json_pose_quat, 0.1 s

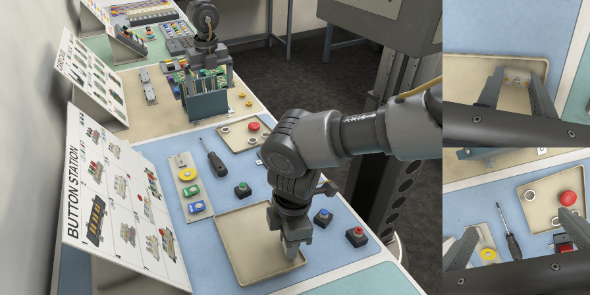R 467 -196 171, 0 0 -100, -100 7 0, 110. L 485 287 29, 0 0 -100, 24 97 0, 35. Base. Camera 723 616 617, -25 -74 -62, -92 37 -8
{"right": {"position": [0.467, -0.196, 0.171], "rotation": [0.000, 0.683, -0.731, 0.001], "gripper": 0.110}, "left": {"position": [0.485, 0.287, 0.029], "rotation": [0.001, -0.121, -0.993, -0.001], "gripper": 0.035}, "base": [0.000, 0.000, 0.000]}

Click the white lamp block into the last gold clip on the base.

{"left": {"position": [0.485, 0.286, 0.034], "rotation": [-0.001, -0.125, -0.992, 0.000], "gripper": 0.023}}
